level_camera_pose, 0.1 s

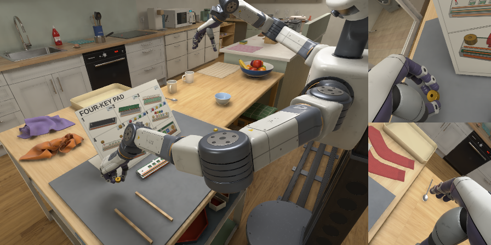R 94 232 1065, 0 100 0, -83 0 56, 96, tips 15 -12 123, 21 106 124, 4 106 125, -13 107 122, -28 104 102. L -254 560 529, 0 100 0, 100 0 1, 14, tips 15 -31 125, 24 -59 126, 6 -61 125, -10 -41 60, -22 -40 54. Base. Camera 633, -1 53 85, 100 3 0
R523558516500600500417500556096t500500500i500500500m500500500r500500500l500500500 L436640382500600500600500501014t500500500i500500500m500500500r500500500l500500500 B500500500

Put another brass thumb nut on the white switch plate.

L446640392500600500600500501000t500496499i499503499m500501500l501500501
